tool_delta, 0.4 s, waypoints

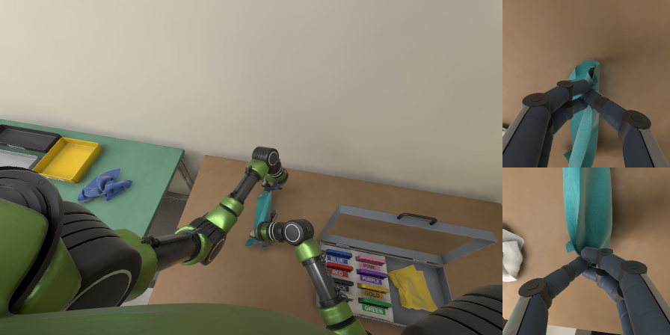R 35 835 189, -18 98 5, 96 18 -22, 0, tips 0 -7 145, 12 3 147, -12 1 146. L 86 836 414, -15 99 3, 96 15 -22, 0, tips 0 5 146, 12 -5 146, -12 -4 147. Base. Camera 1775, 0 85 53, 100 0 0

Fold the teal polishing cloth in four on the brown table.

R500528517507500500501t500527482i500477486m500478487 L500527518501500500500t500470480i500523488m500523487 B500500500
